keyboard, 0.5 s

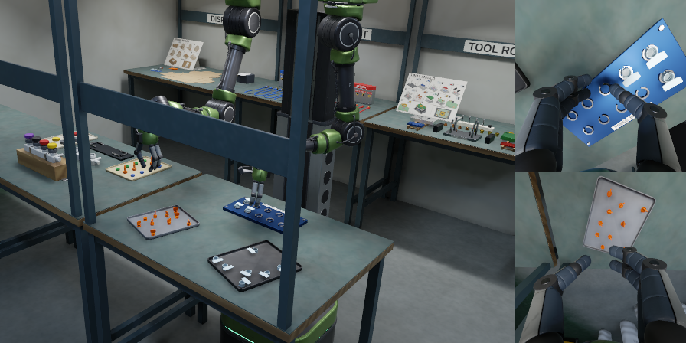R -375 678 1718, 0 100 0, 85 0 -52, 26, tips 0 -22 145, 12 21 147, -12 21 147. L 20 820 1751, -16 98 -9, -8 8 99, 26, tips 0 22 145, 12 -21 146, -12 -21 146. Base. Camera 1727, 2 37 93, 100 -4 0

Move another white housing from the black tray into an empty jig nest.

L> d36 r5 s131 k15 e27 j1
